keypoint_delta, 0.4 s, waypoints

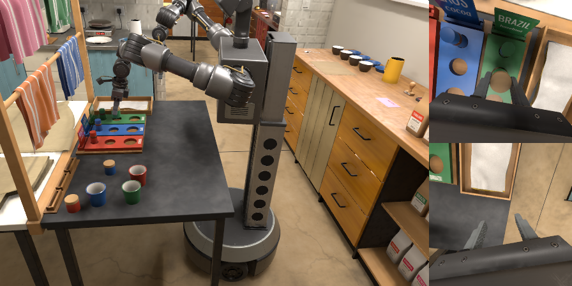R -265 554 1557, -10 99 -1, -49 -4 87, 61. L -427 649 1307, -23 97 -3, -13 0 99, 40. Base. Camera 722, 3 52 85, 100 -5 0

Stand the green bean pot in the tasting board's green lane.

R500500500 L500504500500501496499501505 B500500500
